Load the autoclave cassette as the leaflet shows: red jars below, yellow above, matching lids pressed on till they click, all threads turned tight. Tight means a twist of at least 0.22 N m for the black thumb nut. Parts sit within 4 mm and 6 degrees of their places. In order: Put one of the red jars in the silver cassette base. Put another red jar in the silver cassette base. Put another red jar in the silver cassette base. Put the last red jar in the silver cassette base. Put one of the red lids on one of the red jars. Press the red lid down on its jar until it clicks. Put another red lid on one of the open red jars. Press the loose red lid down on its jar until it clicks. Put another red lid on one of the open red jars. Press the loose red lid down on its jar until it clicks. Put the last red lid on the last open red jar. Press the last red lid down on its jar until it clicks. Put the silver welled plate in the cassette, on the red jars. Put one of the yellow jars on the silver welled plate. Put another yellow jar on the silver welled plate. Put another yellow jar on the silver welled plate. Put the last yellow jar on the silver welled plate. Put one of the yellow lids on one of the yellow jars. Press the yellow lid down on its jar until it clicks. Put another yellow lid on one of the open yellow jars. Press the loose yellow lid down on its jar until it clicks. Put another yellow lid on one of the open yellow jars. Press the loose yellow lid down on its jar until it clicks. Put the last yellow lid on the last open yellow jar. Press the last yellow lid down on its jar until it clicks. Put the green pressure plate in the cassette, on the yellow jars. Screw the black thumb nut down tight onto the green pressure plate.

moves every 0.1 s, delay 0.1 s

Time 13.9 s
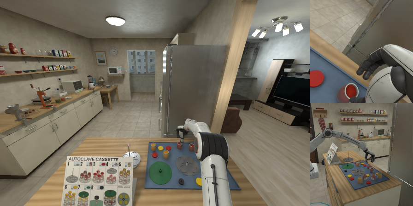C522 R563678453499600502497498600059t521526677i533607678m509606678r486557594l469556585e552577324

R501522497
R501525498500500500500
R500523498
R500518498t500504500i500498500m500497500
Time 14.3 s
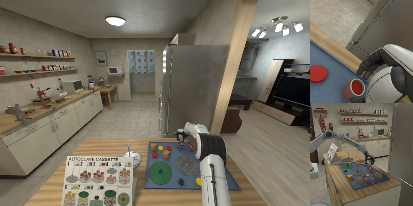C522 R564689452499600501497499600059t521526677i533607678m509606678r486557594l469556585e553580327

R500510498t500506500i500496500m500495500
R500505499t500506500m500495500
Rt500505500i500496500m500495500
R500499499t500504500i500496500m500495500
